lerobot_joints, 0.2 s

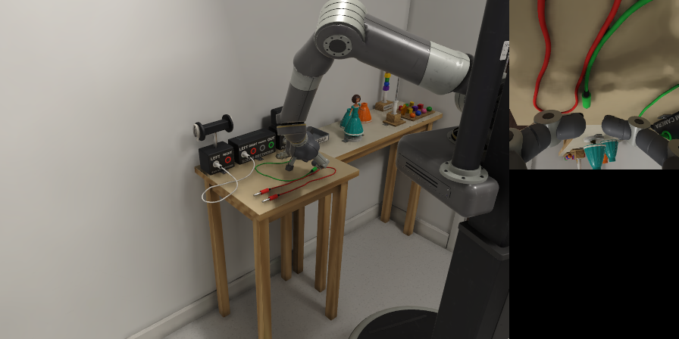R joints -76 60 -38 109 -23 28 28, 543 223 42, 45 -45 -77, 81 57 13, 16, tips 0 -21 158, 30 119 162, 0 18 160, -30 125 156. Torso joints 790. Camera -629 768 703, 85 -24 -47, -29 -96 -4
{"j1.pos": -76.1, "j2.pos": 60.3, "j3.pos": -38.4, "j4.pos": 108.6, "j5.pos": -23.0, "j6.pos": 28.5, "j7.pos": 27.8, "grip.pos": 10, "thumb_x.pos": 0.0, "thumb_y.pos": -20.9, "thumb_z.pos": 157.6, "index_x.pos": 30.3, "index_y.pos": 119.4, "index_z.pos": 161.6, "middle_x.pos": 0.0, "middle_y.pos": 18.0, "middle_z.pos": 159.8, "ring_x.pos": -30.3, "ring_y.pos": 125.2, "ring_z.pos": 156.4, "t1.pos": 790.5}

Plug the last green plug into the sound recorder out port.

{"j1.pos": -74.5, "j2.pos": 62.5, "j3.pos": -38.0, "j4.pos": 107.5, "j5.pos": -22.4, "j6.pos": 26.6, "j7.pos": 28.5, "grip.pos": 9, "thumb_x.pos": 0.0, "thumb_y.pos": -19.9, "thumb_z.pos": 156.6, "index_x.pos": 30.3, "index_y.pos": 123.4, "index_z.pos": 158.6, "middle_x.pos": 0.0, "middle_y.pos": 14.0, "middle_z.pos": 157.8, "ring_x.pos": -30.3, "ring_y.pos": 122.2, "ring_z.pos": 159.4, "t1.pos": 790.5}
